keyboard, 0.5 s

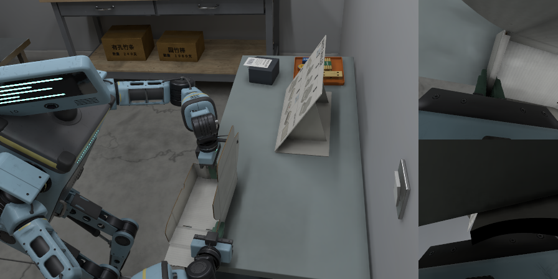R -71 993 818, 23 20 95, -97 -3 24, 3. L -86 1005 1061, 6 100 -2, -24 0 -97, 9. Base. Camera 1832, -6 62 78, 99 10 0

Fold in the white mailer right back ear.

R> x3 L> d1 r1 w3 x9
